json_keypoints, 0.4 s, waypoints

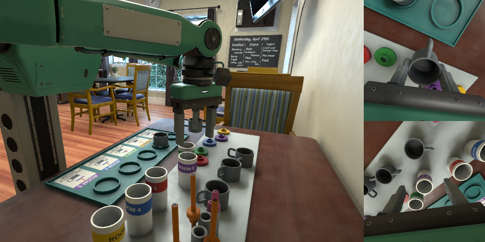R 655 -112 158, 0 1 -100, -54 -84 -1, 77. L 554 205 84, 1 0 -100, -23 97 0, 56. Base. Camera 791 -539 326, -36 89 -28, 93 38 2
{"right": {"points": [654.9, -112.8, 278.1, 681.3, -71.0, 158.5, 628.6, -152.4, 157.7]}, "left": {"points": [553.0, 205.3, 204.0, 545.1, 242.0, 83.9, 562.6, 168.5, 84.0]}, "base": [0.0, 0.0, 0.000]}

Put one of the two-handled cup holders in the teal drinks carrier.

{"right": {"points": [654.9, -112.5, 278.2, 681.3, -70.8, 158.6, 628.7, -152.3, 157.9]}, "left": {"points": [463.6, 209.6, 201.1, 462.2, 243.3, 81.1, 465.0, 175.6, 81.2]}}
